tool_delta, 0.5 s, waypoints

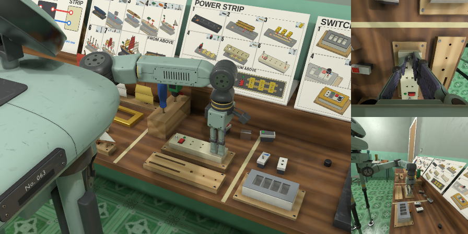R 127 739 957, 0 100 0, -47 0 -88, 16. Base. Camera 795, -1 55 84, 100 1 0

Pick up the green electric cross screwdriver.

R493496454500499505500 B500500500
